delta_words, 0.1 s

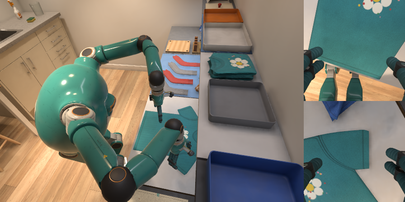R 87 783 381, 17 98 -4, -70 9 -71, 98, tips 0 -59 146, 12 56 147, -12 56 147. L -13 711 612, 0 100 0, 12 0 -99, 98, tips 0 59 146, 12 -56 147, -12 -56 147. Base. Camera 877, -5 71 70, 100 7 0

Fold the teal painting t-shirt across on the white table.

R right 1 down 1 near 1 tipleft 1 close 16t500506500i500488500m500488500 L left 13 down 6 near 10 cw 2 close 15t500494500i500511500m500511500
